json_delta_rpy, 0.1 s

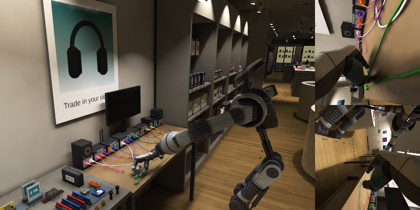R 417 -343 137, 61 44 -66, -50 86 12, 16, tips 21 33 153, 23 84 155, 9 54 92. L 654 663 16, -9 74 -67, -97 -23 -12, 13, tips 16 -35 152, 23 -83 155, 9 -55 93. Base. Camera -138 1760 835, 49 -84 -24, -86 -50 1

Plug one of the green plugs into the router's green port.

{"right": {"grip": 0.14}, "left": {"grip": 0.06, "thumb": {"thumb_x": -0.9, "thumb_y": -2.0, "thumb_z": -0.1}, "index": {"index_x": 0.5, "index_y": 1.5, "index_z": 0.0}}}
